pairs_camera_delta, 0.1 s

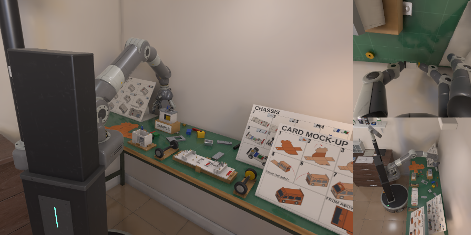R -71 -45 1534, 5 87 49, -83 -23 51, 37, tips 0 -31 175, 30 96 176, 0 29 178, -30 96 176. Base. Camera 539, 7 -94 -33

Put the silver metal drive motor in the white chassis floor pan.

position x=+17 y=-19 z=-43 rotation rx=+2.8 ry=+5.1 rz=+1.3 grip=-15 thumb thumb_x=+0 thumb_y=+2 thumb_z=+0 index index_x=+0 index_y=+2 index_z=-1 middle middle_x=+0 middle_y=-4 middle_z=+0 ring ring_x=+0 ring_y=+2 ring_z=-1 | base forward=+0 left=+0 turn_left=+0.0
